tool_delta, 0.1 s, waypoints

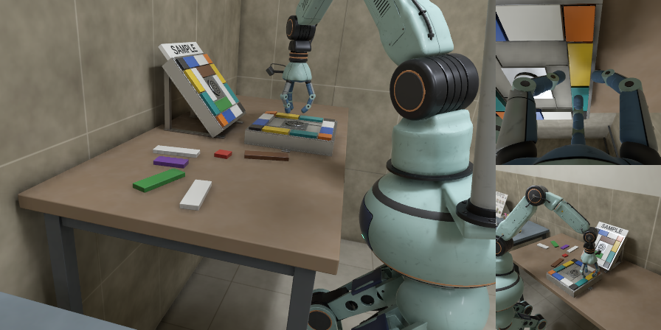R 172 251 1221, 3 100 -1, 72 -1 70, 47, tips 0 -31 146, 27 16 146, -27 16 146. Base. Camera 328, 2 36 93, 100 -6 0

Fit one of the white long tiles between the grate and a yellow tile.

R494483492499497500499t500500500i500499500m500500501 B500500500
